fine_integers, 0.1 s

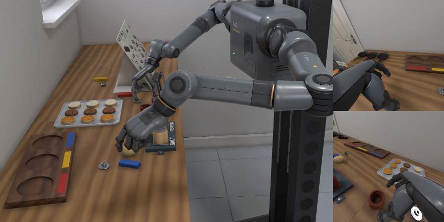R 440 -314 919, -3 42 -91, 100 -3 -5, 45, tips 17 5 124, 27 88 125, 6 44 75, -13 40 66. L 599 338 1045, 14 -40 -90, -91 -41 5, 44, tips 17 -5 124, 27 -87 125, 6 -43 75, -13 -40 66. Base. Camera 751 1387 1610, -21 -89 -41, -97 25 -6
43989,-31444,91933,-20106,-19226,-3842,4471,1685,454,12364,2729,8774,12497,560,4376,7500,-1310,4016,6650,59925,33779,104549,23827,-15150,4903,4372,1671,-512,12375,2725,-8733,12492,560,-4335,7498,-1312,-4036,6649,0,0,0

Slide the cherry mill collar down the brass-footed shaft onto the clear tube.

44085,-30942,91622,-20106,-19227,-3842,4474,1684,406,12364,2736,8791,12497,560,4403,7448,-1333,4006,6581,59914,33744,104536,23823,-15173,4897,4366,1650,-526,12379,2738,-8710,12487,560,-4336,7510,-1318,-4036,6660,-14,-1,0
